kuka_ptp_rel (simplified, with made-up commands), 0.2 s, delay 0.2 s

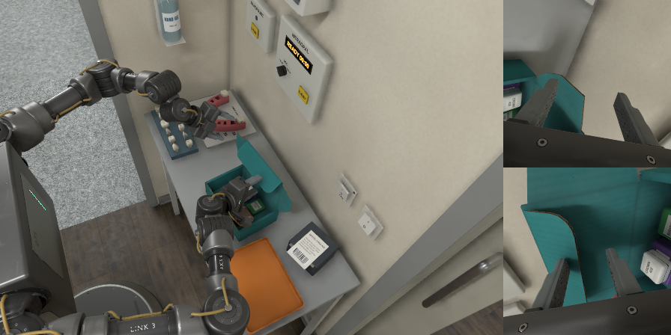R joints 79 20 -96 97 -11 -57 7, 697 -4 173, 88 32 -35, -31 -16 -94, 46. L joints 82 36 -70 100 -72 -44 57, 698 225 212, 76 -6 -64, 64 19 74, 70. Torso joints 740. Base. Camera 354 -543 1122, 31 51 -80, 89 -45 5

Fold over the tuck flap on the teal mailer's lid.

R: PTP_REL {A1 0.11, A2 3.67, A3 5.45, A4 3.97, A5 -13.13, A6 2.22, A7 9.91}
R: GRIP(67.4)
L: PTP_REL {A1 0.09, A2 0.03, A3 0.05, A4 -0.12, A5 -0.02, A6 0.16, A7 -0.09}
SET_torso({t1 -1.3})
